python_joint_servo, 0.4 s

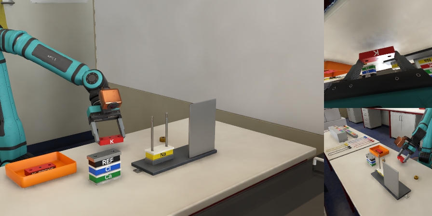R joints -4 -16 127 -37 42 61, 592 -56 48, 53 -37 -77, 58 82 0, 87. Camera 1418 -1216 521, -45 85 -25, 88 47 0
arm.servo_j([-0.064, -0.271, 2.209, -0.645, 0.731, 1.064])
arm.gripper.move(0.087)

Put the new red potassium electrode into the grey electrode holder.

arm.servo_j([-0.019, -0.215, 1.986, -0.489, 0.817, 0.803])
arm.gripper.move(0.077)
